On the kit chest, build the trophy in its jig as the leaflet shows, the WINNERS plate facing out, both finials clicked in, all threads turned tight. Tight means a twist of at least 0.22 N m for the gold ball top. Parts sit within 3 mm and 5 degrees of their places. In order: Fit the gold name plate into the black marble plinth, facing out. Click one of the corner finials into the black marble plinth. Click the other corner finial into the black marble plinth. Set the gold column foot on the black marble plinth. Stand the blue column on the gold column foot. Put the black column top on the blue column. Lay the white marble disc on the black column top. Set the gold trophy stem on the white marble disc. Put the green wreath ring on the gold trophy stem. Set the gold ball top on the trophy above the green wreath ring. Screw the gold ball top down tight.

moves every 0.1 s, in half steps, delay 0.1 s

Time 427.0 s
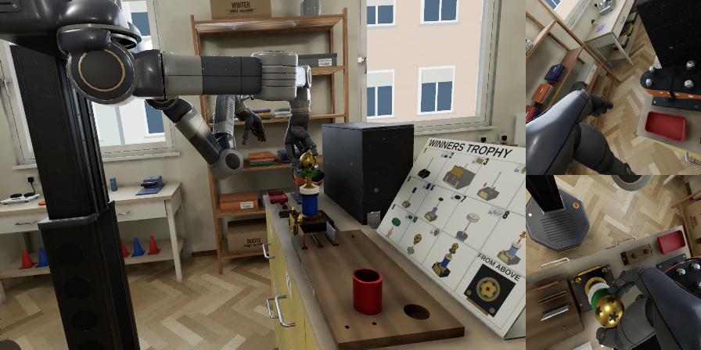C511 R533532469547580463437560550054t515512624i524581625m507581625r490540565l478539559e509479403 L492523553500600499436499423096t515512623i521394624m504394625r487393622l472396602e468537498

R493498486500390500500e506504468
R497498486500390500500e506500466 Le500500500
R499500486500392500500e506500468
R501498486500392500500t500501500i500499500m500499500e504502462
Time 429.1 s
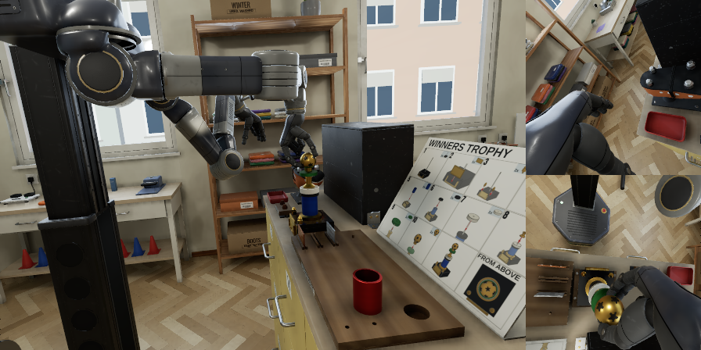C511 R533532469546580462437560549040t515519624i524572625m507574625r491540559l479540554e508480405 L492523553500600500436499423096t515512623i521394624m504394625r487393622l472396602e468537499

R508500504500610498500e495496520
R510500501502608498500r499501498l500501498e499498514
R510498499500608498500e498498504
R510498497500610500500e500500500
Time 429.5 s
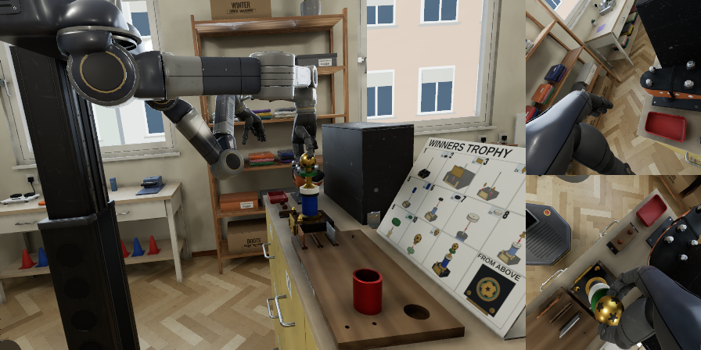C511 R533532469504580440495560580040t515518624i524572625m507574625r490541557l478541552e507479408 L492523553500600500436500424096t515512623i521394624m504394625r487393622l472396602e469537499

R510500493500610500500r500502499e503500490
R509498491500610498500
R507498488500610498500
R505500486500610500500
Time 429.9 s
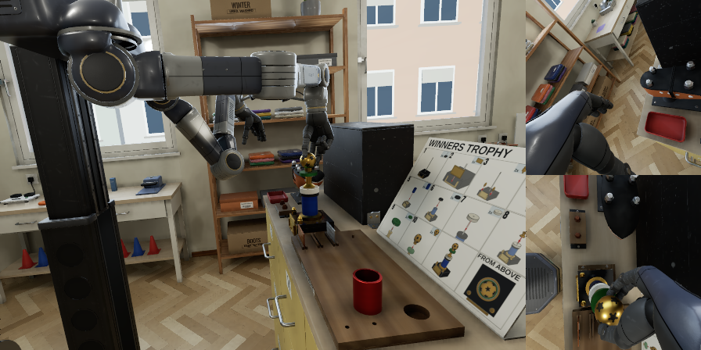C511 R534532469458580457556560557040t515519624i524572625m507574625r490543556l478542551e509480404 L492523553500600500436499423096t515512623i521394624m504394625r487393622l472396602e468537499

R503500486500610500500e508506466
R501498486500608500500e506504460
R497498486500608500500e505510458
R495500486498610500500e502512462
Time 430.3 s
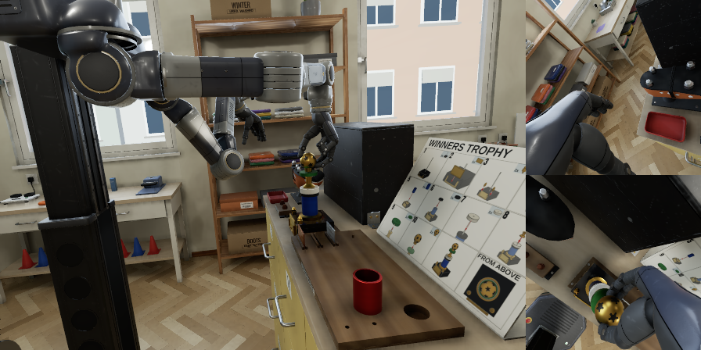C511 R534532468440580503580560497040t515519624i524572625m507574625r490543556l478542551e510482395 L492523553500600500436499423096t515512623i521394624m504394625r487393622l472396602e468537499

R493500486498610500500e502508466
R489500487500610500500i499493499m499492498e502508470
R489500489500600500500t501508499i499497500m500496499
R490500493500580502500t500499500i499500500m501500500
